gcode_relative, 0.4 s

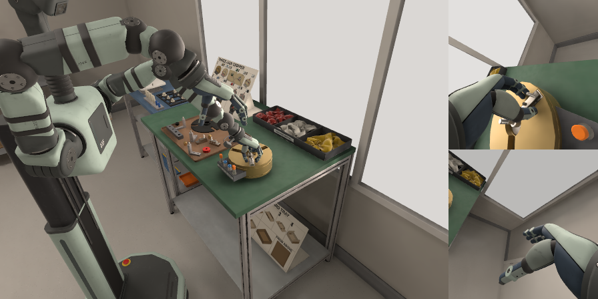R 525 -251 458, 0 0 -100, 100 0 0, 81, tips 13 -10 103, 18 89 104, 3 89 105, -11 90 102. L 638 99 87, 0 -1 -100, -100 4 0, 27, tips 13 -19 105, 20 -59 105, 5 -60 105, -8 -34 56. Base. Camera 515 -851 762, 1 84 -54, 100 -6 -7

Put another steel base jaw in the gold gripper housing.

T2 G91 G1 X0.3 Y0.0 Z4.9 A0.0 B0.0 C0.0 S27.4
